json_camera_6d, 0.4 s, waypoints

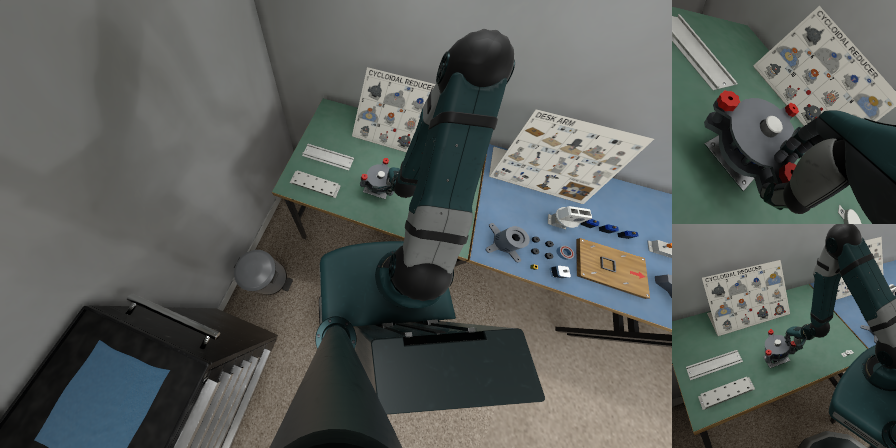R 217 -150 914, 0 36 93, 17 -92 35, 33, tips 17 25 124, 21 69 125, 5 77 127. Base. Camera 926, 0 -36 -93
{"arm": {"position": [0.217, -0.150, 0.914], "rotation": [-0.986, -0.157, 0.061, 0.168, -0.921, 0.353], "gripper": 0.033, "thumb": [0.017, 0.025, 0.124], "index": [0.021, 0.069, 0.125], "middle": [0.005, 0.077, 0.127]}, "base": [0.000, 0.000, 0.000]}

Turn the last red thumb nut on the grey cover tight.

{"arm": {"position": [0.254, -0.156, 0.918], "rotation": [-0.970, -0.227, 0.091, 0.245, -0.904, 0.352], "gripper": 0.028, "thumb": [0.016, 0.025, 0.125], "index": [0.021, 0.069, 0.125], "middle": [0.004, 0.066, 0.125]}, "base": [0.000, 0.000, 0.000]}
